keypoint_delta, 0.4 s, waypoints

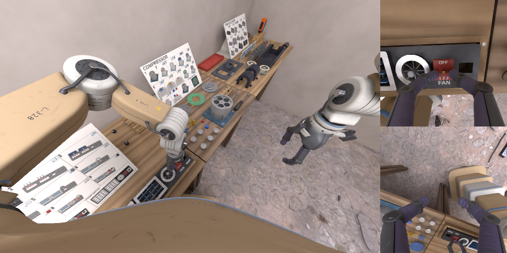R 321 396 184, 0 100 0, -28 0 -96, 50, tips 0 -34 146, 0 33 146. L -63 583 205, -4 100 4, 63 0 78, 17, tips 0 17 146, 0 -16 146. Base. Camera 647, 0 81 58, 100 0 0

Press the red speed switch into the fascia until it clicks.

R500500499502500505500500496t500500500i500500500 L494510505512501496506501489t500500500i500499500 B500500500
